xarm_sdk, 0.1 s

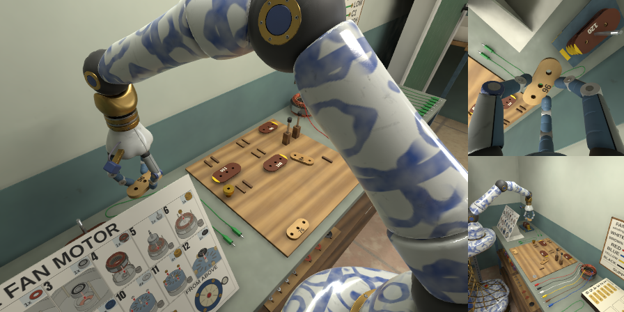R 622 8 194, 0 0 -100, 100 7 0, 39, tips 0 -34 147, 20 12 146, -20 13 145. Base. Camera 201 234 632, 44 -62 -65, -81 -58 0
arm.set_servo_cartesian([621.8, 7.9, 194.2, 179.9, -0.2, 94.1])
arm.set_gripper_position(232)
arm.move_thumb(0.0, -34.1, 147.0)
arm.move_index(20.3, 12.5, 145.5)
arm.move_middle(-20.5, 12.8, 144.9)
base.move(0.0, 0.0, 0.0)

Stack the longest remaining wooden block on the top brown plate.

arm.set_servo_cartesian([647.7, 59.1, 192.7, 179.9, -0.2, 85.3])
arm.set_gripper_position(140)
arm.move_thumb(0.0, -21.1, 143.0)
arm.move_index(20.0, 3.7, 144.0)
arm.move_middle(-20.1, 4.4, 143.0)
